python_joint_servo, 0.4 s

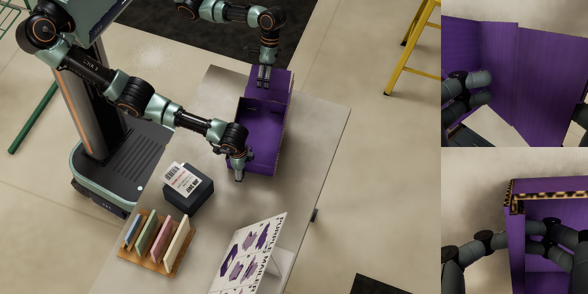R joints 46 -11 41 0 -83 -101, 642 -91 18, 5 15 -99, -33 94 12, 4, tips 0 -8 127, 12 13 129, -12 13 129. L joints 21 10 90 34 -100 -65, 552 204 74, 14 -41 -90, -29 85 -43, 48, tips 0 35 133, 12 -31 131, -12 -31 132. Torso joints 763. Base. Camera 1124 -917 1767, -29 42 -86, 85 52 -3
right.servo_j([0.798, -0.195, 0.722, 0.004, -1.453, -1.764])
right.gripper.move(0.004)
right.move_thumb(0.000, -0.008, 0.127)
right.move_index(0.012, 0.013, 0.129)
right.move_middle(-0.012, 0.013, 0.129)
left.servo_j([0.358, 0.175, 1.562, 0.601, -1.744, -1.133])
left.gripper.move(0.048)
left.move_thumb(0.000, 0.035, 0.133)
left.move_index(0.012, -0.031, 0.131)
left.move_middle(-0.012, -0.031, 0.132)
torso.move(0.763)
base.move(0.000, 0.000, 0.000)

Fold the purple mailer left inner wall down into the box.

right.servo_j([0.782, -0.211, 0.737, -0.044, -1.447, -1.754])
right.gripper.move(0.000)
right.move_thumb(0.000, 0.007, 0.114)
right.move_index(0.012, 0.003, 0.126)
right.move_middle(-0.012, 0.003, 0.126)
left.servo_j([0.478, -0.010, 1.567, 0.380, -1.885, -1.088])
left.gripper.move(0.019)
left.move_thumb(0.000, 0.014, 0.134)
left.move_index(0.012, -0.019, 0.134)
left.move_middle(-0.012, -0.019, 0.134)
